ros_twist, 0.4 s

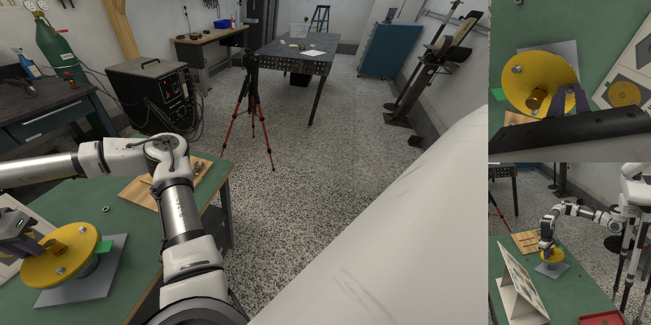R 668 255 131, -1 0 -100, 39 92 0, 18. Base. Camera 237 -49 574, 59 -43 -68, -59 -81 0

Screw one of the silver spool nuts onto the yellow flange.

twist: {linear: {x: 0.000, y: 0.000, z: 0.000}, angular: {x: -0.01, y: -0.01, z: -2.00}}
gripper: {position: 0.000}
cmd_vel: {linear: {x: 0.000, y: 0.000}, angular: {z: 0.000}}
